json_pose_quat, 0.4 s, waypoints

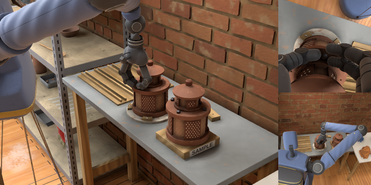R 580 -184 143, -2 4 -100, -57 82 5, 10, tips 0 -19 159, 15 11 158, -15 17 161. Base. Camera 331 -1576 826, 16 88 -45, 98 -20 -3
{"arm": {"position": [0.580, -0.184, 0.143], "rotation": [0.004, 0.301, -0.953, -0.023], "gripper": 0.010, "thumb": [0.000, -0.019, 0.159], "index": [0.015, 0.011, 0.158], "middle": [-0.015, 0.017, 0.161]}, "base": [0.000, 0.000, 0.000]}

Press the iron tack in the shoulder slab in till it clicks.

{"arm": {"gripper": 0.018, "thumb": [0.000, -0.022, 0.159], "index": [0.015, 0.020, 0.160], "middle": [-0.015, 0.020, 0.160]}}
